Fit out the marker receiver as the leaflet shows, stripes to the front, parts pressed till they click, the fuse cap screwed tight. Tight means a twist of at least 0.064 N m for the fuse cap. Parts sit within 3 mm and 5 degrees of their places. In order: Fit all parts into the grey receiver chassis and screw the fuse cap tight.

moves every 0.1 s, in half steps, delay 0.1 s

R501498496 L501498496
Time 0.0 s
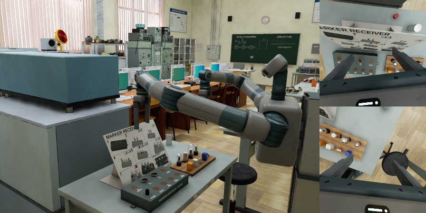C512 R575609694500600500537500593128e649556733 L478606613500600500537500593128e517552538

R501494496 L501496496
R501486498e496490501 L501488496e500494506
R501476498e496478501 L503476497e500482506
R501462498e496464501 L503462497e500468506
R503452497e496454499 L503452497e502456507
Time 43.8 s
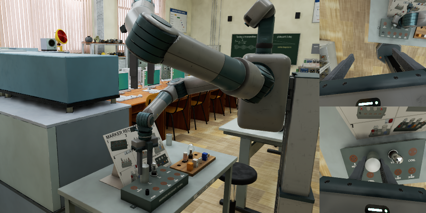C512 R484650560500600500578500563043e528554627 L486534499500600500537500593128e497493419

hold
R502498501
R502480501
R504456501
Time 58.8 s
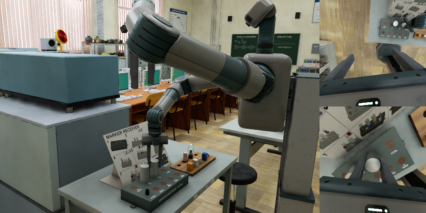C512 R496650576500600500599500516043e537552644 L486534499500600500537500593128e497493420

hold
hold
hold
hold
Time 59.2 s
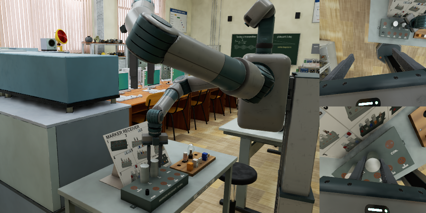C512 R496650576500600500599500516043e537552645 L486534499500600500537500593128e497493419

R502506501500500500515
hold
R502506501
hold
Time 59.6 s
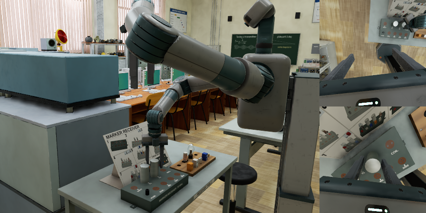C512 R496651576500600500599500516058e537553644 L486534499500600500537500593128e497493419

R504482501
R504460501
R503428503
R507408509500498500500
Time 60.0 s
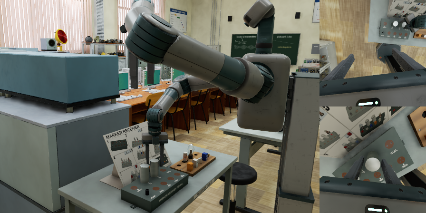C512 R496648576500600500599500516058e537551645 L486534499500600500537500593128e497493419

R527414537500490500500
R550436567500482500500
R570466594500474500500
R578486607500470500500e576474594
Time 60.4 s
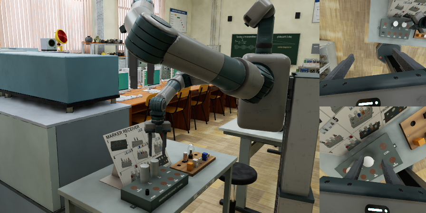C512 R500635583499600500597500523058e539542652 L486534499500600500537500593128e497493419

R581500610501470498500e584478592
R579502610501470498500e586480585
R580504608501470498500e595486584
R582504609501470498500e604486583
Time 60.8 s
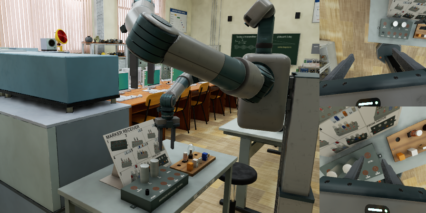C512 R513634601499600500592501539058e553538668 L486534499500600500537500593128e497493419

R581506610501470498500e608484578
R581504610500470500500e613482571
R581504610501468498500e616482566
R581504610500468500500e618484556
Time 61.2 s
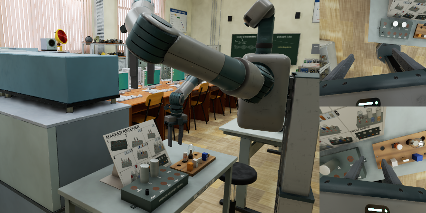C512 R526635620499600500583501555058e571536681 L486534499500600500537500593128e497493419

R581506610501470498500
R582506609501470498500
R580504608500470500500
R578504607500470500500
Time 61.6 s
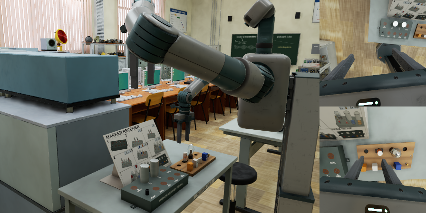C512 R539636638500600500572500569058e592533691 L486534499500600500537500593128e497493419

R574506599500472500500e614488520
R564508587503476499500
R546518559503482499500
R524526532
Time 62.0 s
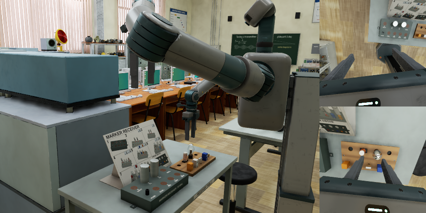C512 R551638655500600500560501580058e613531695 L486534499500600500537500593128e497493419

R509522510
R503512503
hold
R503498499
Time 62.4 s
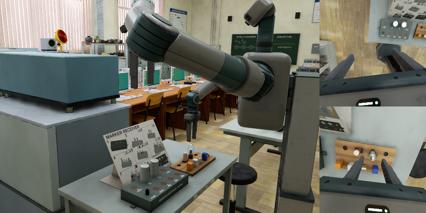C512 R552641658500600500558500582058e616532696 L486534499500600500537500593128e497492419

hold
hold
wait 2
R499498497
hold
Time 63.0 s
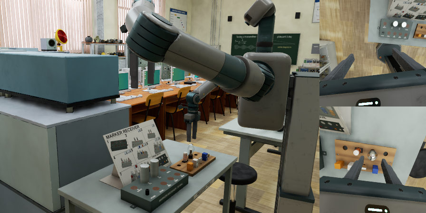C512 R553641657500600500558500581058e616532696 L486534499500600500537500593128e497492419

hold
hold
R503512499
R503530499
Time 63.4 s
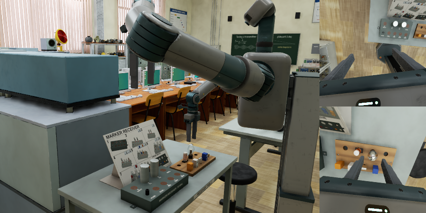C512 R552641657500600500558500581058e616532696 L486534499500600500537500593128e497492419

R503552499
R501566498
R501572498
R503570499
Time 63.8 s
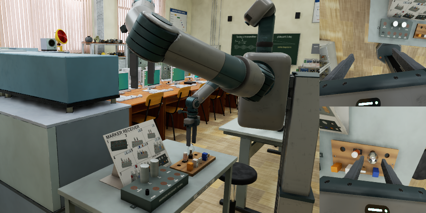C512 R552650657501600500558500581058e613535695 L486534499500600500537500593128e497492419

R503558499
R503542499
R501522498
hold
